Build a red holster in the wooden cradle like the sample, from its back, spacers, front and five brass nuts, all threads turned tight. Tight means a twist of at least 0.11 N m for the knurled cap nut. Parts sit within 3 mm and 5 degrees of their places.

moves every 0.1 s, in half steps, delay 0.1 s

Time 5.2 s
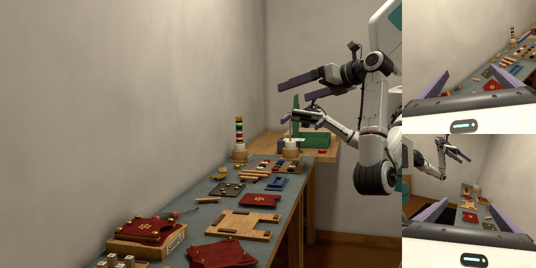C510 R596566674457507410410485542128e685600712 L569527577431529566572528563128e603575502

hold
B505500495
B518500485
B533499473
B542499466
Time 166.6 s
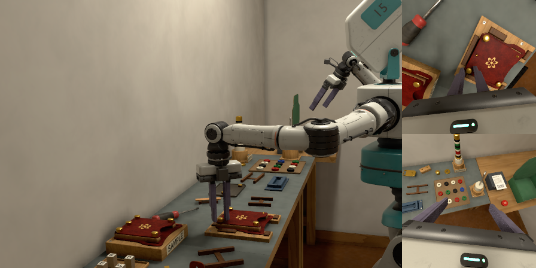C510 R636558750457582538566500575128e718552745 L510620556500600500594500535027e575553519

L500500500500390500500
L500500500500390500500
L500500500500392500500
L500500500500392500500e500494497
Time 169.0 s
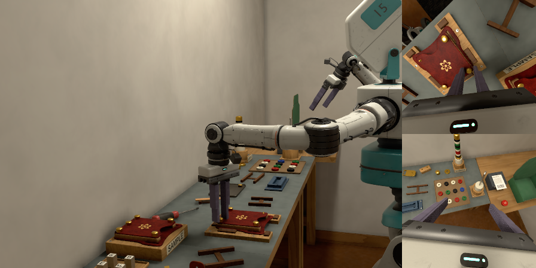C510 R636558750457582538566500575128e718552745 L510620556500600500425500434027e575553519

L500500500500588500500
L500500500500604500500
L500500500499606501500
L500500500499608501500
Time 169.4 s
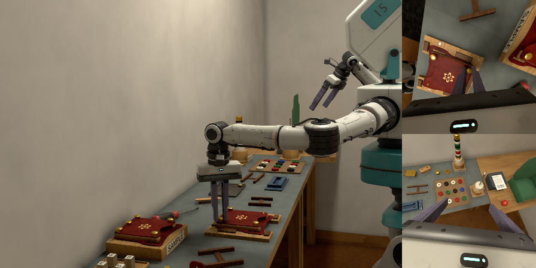C510 R636558750457582538566500575128e718552745 L510620556500600500400500493017e575553519

L500500500500608500500
L500500500500608500500
L500500500500608500500
L500500500500608500500
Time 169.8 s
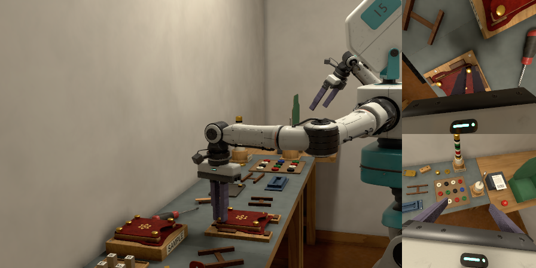C510 R636558750457582538566500575128e718552745 L510620556500600500428500569017e575553519

L500500500500608500500
L500500500500608500500
L500500500500608500500
L500500500500608500500
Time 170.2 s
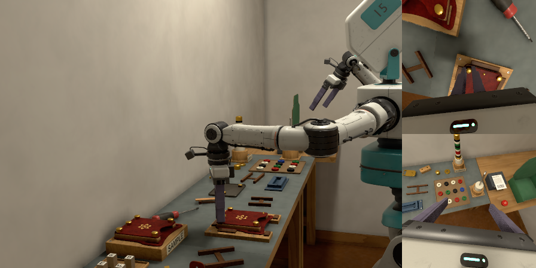C510 R636558750457582538566500575128e718552745 L510620556500600500503500600017e575553519

L500500500501608501500
L500500500501608501500
L500500500500608500500e500494497
L500500500500608500500
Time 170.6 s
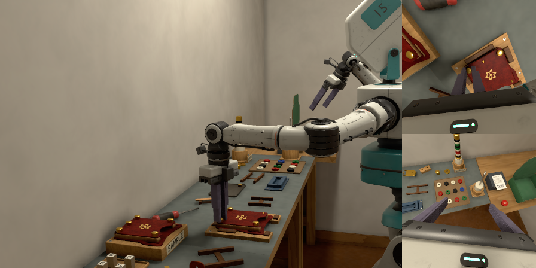C510 R636558750457582538566500575128e718552745 L510620556500600500576500565017e575553519

L500500500500608500500
L500500500499608501500
L500500500499608501500
L500500500500608500500
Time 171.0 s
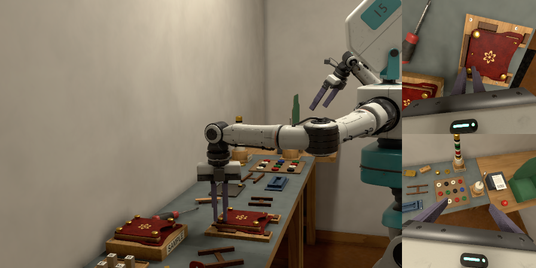C510 R636558750457582538566500575128e718552745 L510620556500600500599500488017e575553519

L500500500500608500500
L500500500500608500500
L500500500500608500500
L500500500500608500500
